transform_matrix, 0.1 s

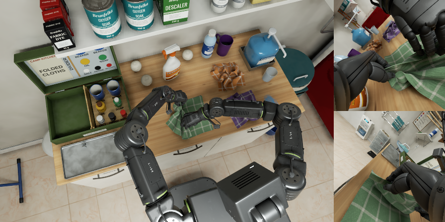R 442 0 974, 1 20 -98, 3 98 20, 0, tips 13 32 105, 18 42 106, 3 45 105, -11 40 103, -23 40 92. L 565 -7 982, 0 0 -100, -7 100 0, 0, tips 13 -34 104, 18 -44 106, 3 -42 105, -11 -39 103, -23 -39 92. Base. Camera 141 207 2077, 35 -12 -93, -29 -96 1
right matrix: -0.999 0.034 0.011 0.442 0.036 0.978 0.204 0.000 -0.004 0.205 -0.979 0.974; gripper: 0.000; thumb: 0.013 0.032 0.105; index: 0.018 0.042 0.106; middle: 0.003 0.045 0.105; ring: -0.011 0.040 0.103; little: -0.023 0.040 0.092
left matrix: -0.998 -0.070 0.002 0.565 -0.070 0.998 -0.001 -0.007 -0.002 -0.001 -1.000 0.982; gripper: 0.000; thumb: 0.013 -0.034 0.104; index: 0.018 -0.044 0.106; middle: 0.003 -0.042 0.105; ring: -0.011 -0.039 0.103; little: -0.023 -0.039 0.092
base: 0.000 0.000 0.000

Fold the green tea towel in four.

right matrix: -0.999 0.033 0.014 0.442 0.035 0.977 0.209 -0.002 -0.007 0.209 -0.978 0.975; thumb: 0.015 0.058 0.092; index: 0.016 0.026 0.098; middle: 0.004 0.039 0.101; ring: -0.011 0.038 0.102
left matrix: -0.998 -0.070 0.001 0.566 -0.070 0.998 0.000 -0.009 -0.001 0.000 -1.000 0.982; thumb: 0.016 -0.060 0.091; index: 0.016 -0.027 0.099; middle: 0.004 -0.036 0.101
